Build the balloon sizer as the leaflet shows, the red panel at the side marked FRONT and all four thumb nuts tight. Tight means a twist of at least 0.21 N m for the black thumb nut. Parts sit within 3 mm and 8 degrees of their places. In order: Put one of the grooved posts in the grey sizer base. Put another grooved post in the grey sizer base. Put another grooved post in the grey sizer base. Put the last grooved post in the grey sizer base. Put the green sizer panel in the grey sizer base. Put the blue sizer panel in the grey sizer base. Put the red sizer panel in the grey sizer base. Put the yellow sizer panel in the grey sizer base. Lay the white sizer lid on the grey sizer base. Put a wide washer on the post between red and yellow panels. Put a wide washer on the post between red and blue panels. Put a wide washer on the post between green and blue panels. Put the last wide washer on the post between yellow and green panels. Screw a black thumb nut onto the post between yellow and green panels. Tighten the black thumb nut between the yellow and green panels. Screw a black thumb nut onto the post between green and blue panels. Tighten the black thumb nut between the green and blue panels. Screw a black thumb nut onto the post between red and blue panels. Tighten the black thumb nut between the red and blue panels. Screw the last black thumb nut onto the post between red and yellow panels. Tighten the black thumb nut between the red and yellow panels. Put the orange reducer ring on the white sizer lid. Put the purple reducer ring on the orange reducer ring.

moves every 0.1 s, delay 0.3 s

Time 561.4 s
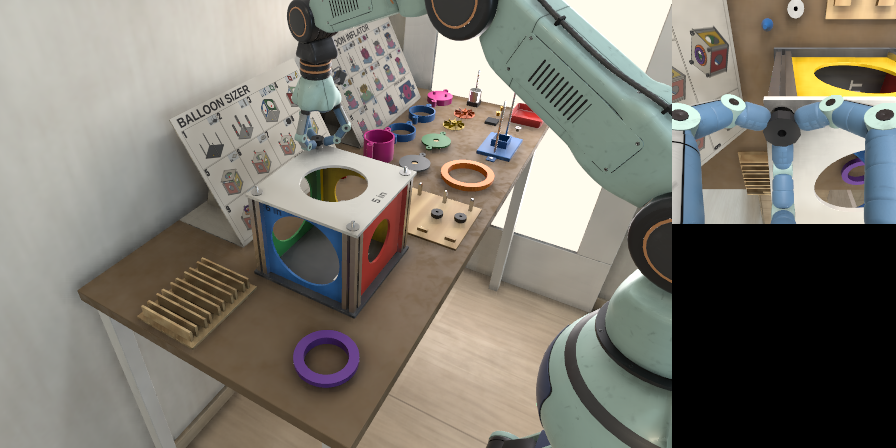C536 R488620479499600501548501412021t500480631i516508632m484508632e543534416

R499501500500541500500
R499501500500552500500
R498501501500558500500
R498501501500558500500
R499501501500558501500
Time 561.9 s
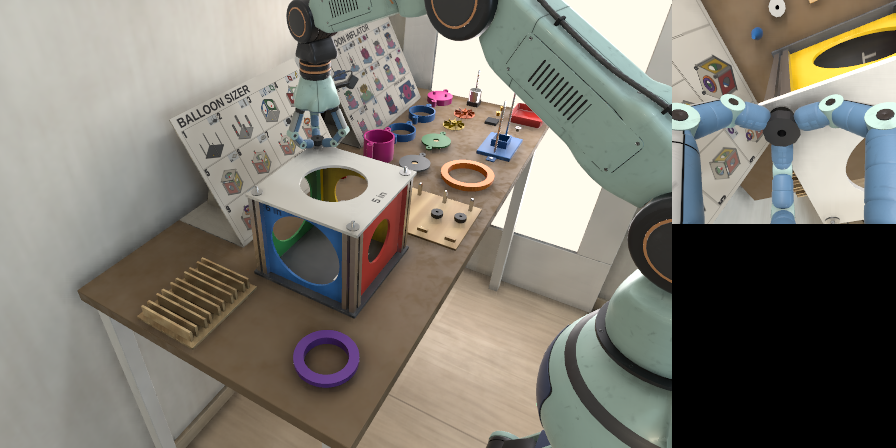C536 R488620479499600501491501400021t500479631i516508631m484507631e542534415

R499501501500558501500
R499501501500559500500
R499501502499558500500
R500501502500558501500
R500501501500558501500
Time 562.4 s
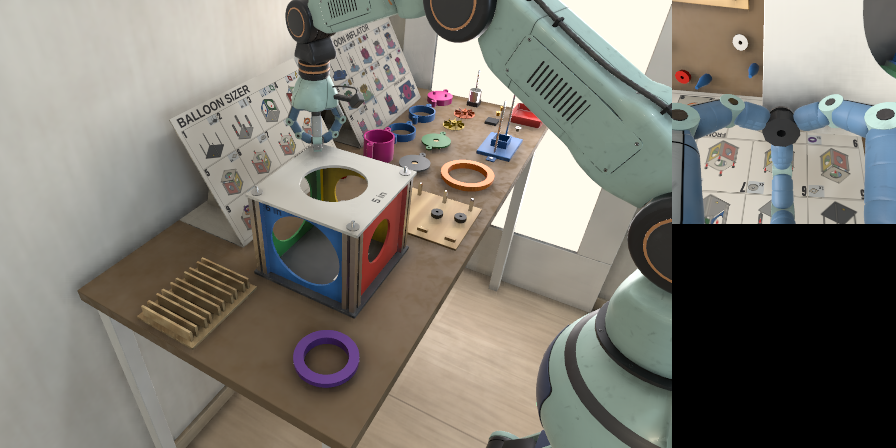C536 R487620480499600501411500454021t500479631i516508631m484507631e542535416

R500501501500557501500
R500501501500558500500
R501501501500558500500t500506498i495496497
R501501501500559501500
R501501500500558501500
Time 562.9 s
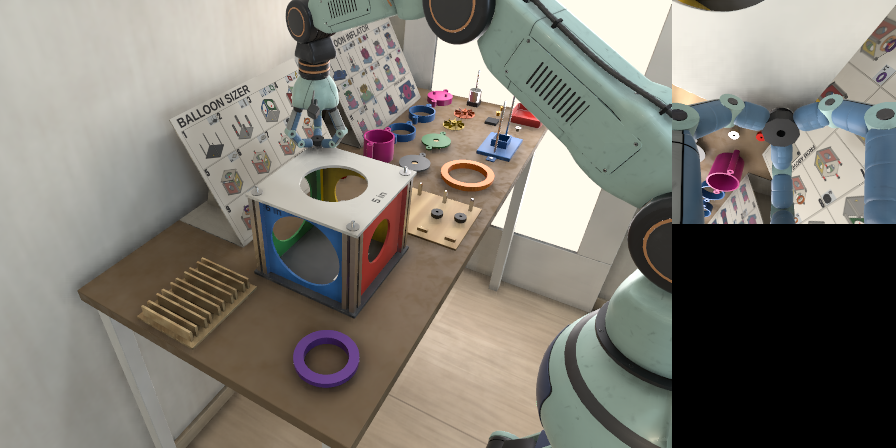C536 R487621480499600501419499559021t500479631i516508631m484507631e542535416

R501501500500558501500
R501501500500558500500
R500501500500558500500
R500501499500559500500
R500501499500558501500
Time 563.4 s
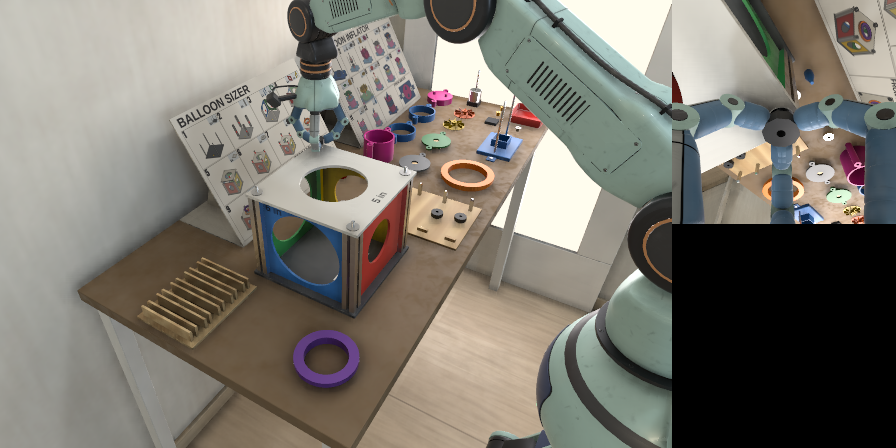C536 R488621481499600501528499596022t500479631i516508631m484507631e542535416

R500501499500558500500
R500501499500558500500
R499501499501558500500
R499501499501558500500
R499501499500553500500t500507497m505495497
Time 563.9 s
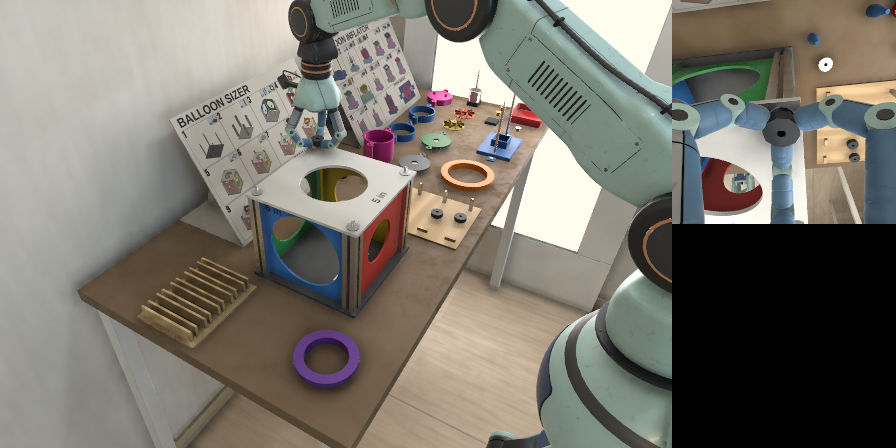C536 R488621480499600500598501517022t500479631i516508631m484507631e543535416

R499501500500545500500
R499501500500527500500
R500501500500509500500
hold
Rt500505498m504494497
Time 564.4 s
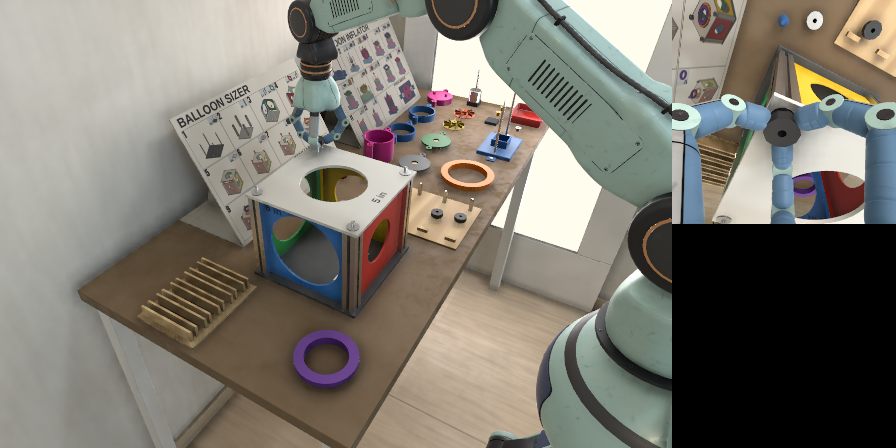C536 R488621480499600501577501436021t500480631i517508631m484508631e543534416

Rt500504498i496496498m503495498
R499501501500498500500t500501499i499499499m501498499
R499501502500493500500t500499500i501501500m499501500
R499501502500481499500t500497500i503501500m498502500
R499501501500467499500t500497500m498501500
R499501501500455500500t500498500i502500500
